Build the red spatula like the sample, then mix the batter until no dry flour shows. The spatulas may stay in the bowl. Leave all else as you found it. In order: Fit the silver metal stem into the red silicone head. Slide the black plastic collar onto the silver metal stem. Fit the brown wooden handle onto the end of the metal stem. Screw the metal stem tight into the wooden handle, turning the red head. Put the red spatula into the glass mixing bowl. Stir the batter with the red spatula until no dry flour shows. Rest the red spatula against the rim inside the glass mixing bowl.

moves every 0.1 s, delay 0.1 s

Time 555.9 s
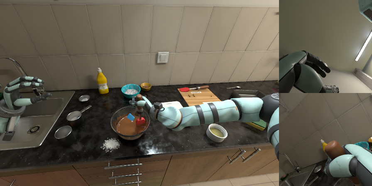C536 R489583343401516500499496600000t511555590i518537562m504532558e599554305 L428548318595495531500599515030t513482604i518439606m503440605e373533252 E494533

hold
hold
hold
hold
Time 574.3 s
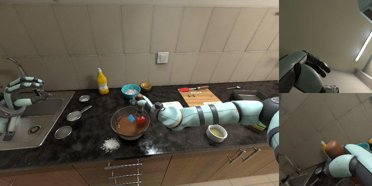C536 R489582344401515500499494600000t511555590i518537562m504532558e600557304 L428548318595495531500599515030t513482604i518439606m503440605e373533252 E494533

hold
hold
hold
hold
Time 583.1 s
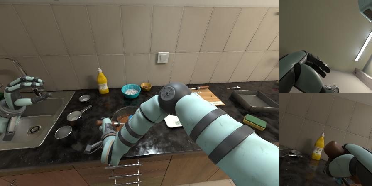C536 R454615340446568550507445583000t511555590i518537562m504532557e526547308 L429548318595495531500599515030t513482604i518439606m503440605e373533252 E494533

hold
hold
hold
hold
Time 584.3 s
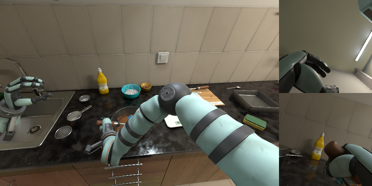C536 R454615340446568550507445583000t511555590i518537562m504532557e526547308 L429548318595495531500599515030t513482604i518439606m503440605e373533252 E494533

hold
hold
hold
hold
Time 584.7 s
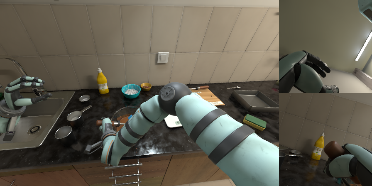C536 R454615340446568550507445583000t511555590i518537562m504532557e526547308 L429548318595495531500599515030t513482604i518439606m503440605e373533252 E494533

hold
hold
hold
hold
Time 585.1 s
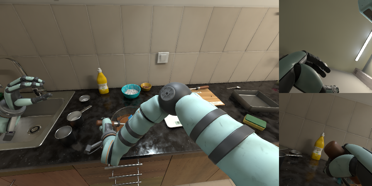C536 R454615340446568550507445583000t511555590i518537562m504532557e526547308 L429548318595495531500599515030t513482604i518439606m503440605e373533252 E494533

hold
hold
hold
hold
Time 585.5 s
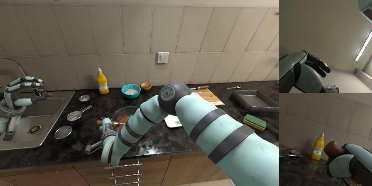C536 R454615340446568550507445583000t511555590i518537562m504532557e526547308 L429548318595495531500599515030t513482604i518439606m503440605e373533252 E494533

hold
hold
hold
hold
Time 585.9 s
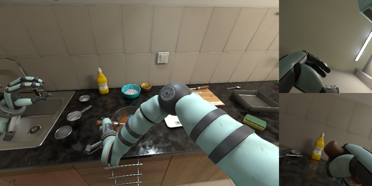C536 R454615340446568550507445583000t511555590i518537562m504532557e526547308 L429548318595495531500599515030t513482604i518439606m503440605e373533252 E494533

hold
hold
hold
R501498499500500500500t502517486i499497495m500502498
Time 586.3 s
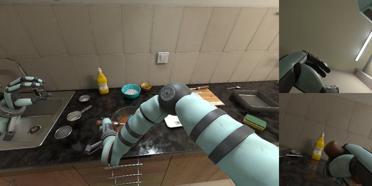C536 R454615340446568550507445583000t511555590i518537562m504532557e526547308 L429548318595495531500599515030t513482604i518439606m503440605e373533252 E494533

Rt501505496i500500498m500501499
Rt500499500i500501500m500501500
Rt500498500m500501501
Rt500498500i500502500m500502501
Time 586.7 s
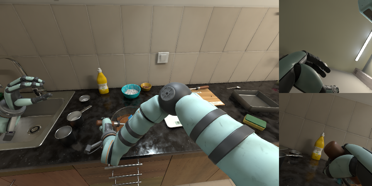C536 R453615341446568550508445583000t511553592i518536563m504531558e526547308 L429548318595495531500599515030t513482604i518439606m503440605e373533252 E494533

Rt500498500
Rt500483508i500503516m500504517
Rt500470511i502524537m500523537
Rt500468510i503539537m500539541
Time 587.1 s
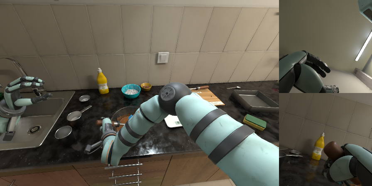C536 R453615341446568550508445583000t513548594i517537568m504532563e526547308 L429548318595495531500599515030t513482604i518439606m503440605e373533252 E494533

Rt500475506i501531522m499531528
Rt500484503i498515505m499519510
Rt500490501i497501500m500506502
Rm500503501
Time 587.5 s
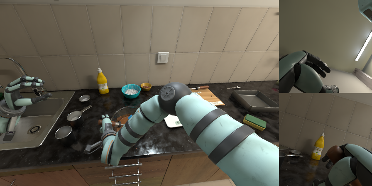C536 R454615341446568550507445583040t512515604i519571605m503566604e526547308 L429548318595495531500599515030t513482604i518439606m503440605e373533252 E494533

Rt500497500i499499501m500502501
Rt500498500
Rm500501500
hold
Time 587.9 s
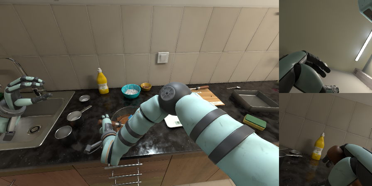C536 R454615341446568550507445583047t512510605i518570605m503569605e526547308 L429548319595495531500599515030t513482604i518439606m503440605e373533252 E494533

hold
hold
hold
hold
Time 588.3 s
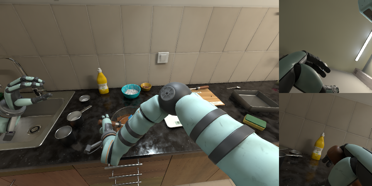C536 R454615341446568550507445583048t512509605i518570606m503570605e526547308 L429548319595495531500599515030t513482604i518439606m503440605e373533252 E494533

R503497498
R505495496
R507491494
R509488491
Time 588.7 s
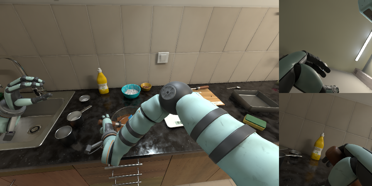C536 R454614340446568550507445583048t512509605i518570606m503570605e527546309 L429548318595495531500599515030t513482604i518439606m503440605e373533252 E494533

R513484489
R516480487
R518475486
R520469487e512468498
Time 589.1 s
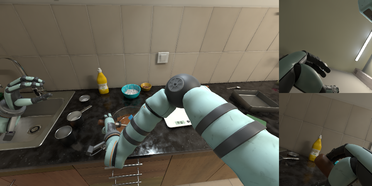C536 R459608335446568550507445583048t512509605i518570606m503570605e531541310 L429548318595495531500599515030t513482604i518439606m503440605e373533252 E494533

R523462493e512457493
R526457499e521455492
R532459503500499500500e532457492
R538465506500497500500e533455486
